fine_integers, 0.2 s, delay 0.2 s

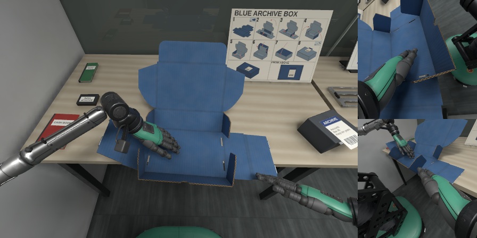R 199 -262 804, -32 63 -71, 89 46 0, 30, tips 55 104 74, 27 144 97, 5 154 102, -18 145 97, -40 123 85. L 383 104 782, -13 26 -96, -19 94 29, 30, tips 55 -104 74, 27 -143 97, 4 -153 102, -17 -145 98, -40 -123 85. Base. Head 0 45. Camera 130 0 1293, 62 0 -79, 0 -100 0
19864,-26165,80440,-12637,-20673,-5224,2989,5509,10397,7444,2663,14397,9665,470,15376,10207,-1771,14499,9703,-3996,12282,8512,38321,10409,78165,3167,-29909,-4242,2952,5505,-10384,7412,2653,-14331,9693,443,-15341,10197,-1720,-14456,9761,-4026,-12283,8540,0,0,0,4,7837

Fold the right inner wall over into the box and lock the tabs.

17623,-27209,72919,-15659,-24993,-6809,2999,5600,10346,7472,2676,14328,9728,421,15308,10219,-1765,14487,9717,-3983,12346,8477,38079,11072,76993,3222,-29383,-5545,1468,5591,-10417,7420,2659,-14332,9691,41,-13244,11897,-1720,-14471,9745,-4032,-12280,8543,3,6,1,34,7828
